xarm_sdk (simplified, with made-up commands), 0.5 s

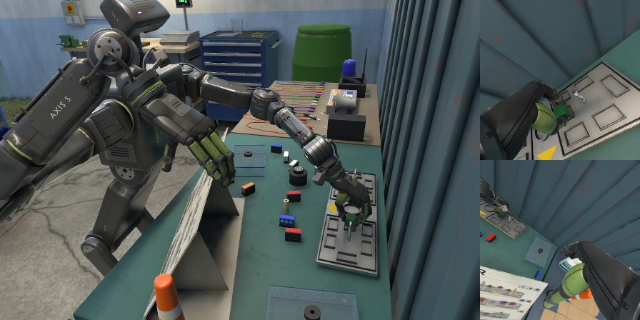R 381 -382 376, 0 0 -100, 100 0 0, 96, tips 15 -12 123, 21 106 124, 4 106 125, -13 107 122, -28 104 102. L 657 -30 50, 0 -1 -100, -100 3 -1, 19, tips 13 -30 124, 23 -64 125, 5 -65 125, -10 -43 56, -22 -42 51. Base. Camera 617 -826 660, -29 83 -48, 95 31 -5
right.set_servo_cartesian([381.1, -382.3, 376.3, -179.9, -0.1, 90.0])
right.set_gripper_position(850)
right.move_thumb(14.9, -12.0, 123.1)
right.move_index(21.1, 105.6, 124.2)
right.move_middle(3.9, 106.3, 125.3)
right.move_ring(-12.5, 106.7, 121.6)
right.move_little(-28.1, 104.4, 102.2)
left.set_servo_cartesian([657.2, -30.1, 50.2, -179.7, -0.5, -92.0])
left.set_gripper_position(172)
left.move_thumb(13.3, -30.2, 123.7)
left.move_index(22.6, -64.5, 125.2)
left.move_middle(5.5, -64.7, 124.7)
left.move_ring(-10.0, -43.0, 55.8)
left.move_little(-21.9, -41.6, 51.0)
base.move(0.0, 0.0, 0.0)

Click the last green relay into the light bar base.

right.set_servo_cartesian([380.6, -382.3, 376.5, -179.8, -0.1, 90.0])
left.set_servo_cartesian([656.7, -30.6, 38.3, -179.7, -0.5, -92.0])
left.set_gripper_position(40)
left.move_thumb(18.2, -67.2, 105.6)
left.move_index(20.9, -45.6, 118.1)
left.move_middle(5.1, -45.0, 115.6)
left.move_ring(-10.1, -43.3, 55.6)
left.move_little(-21.2, -40.8, 51.8)
base.move(0.1, -0.1, 0.0)
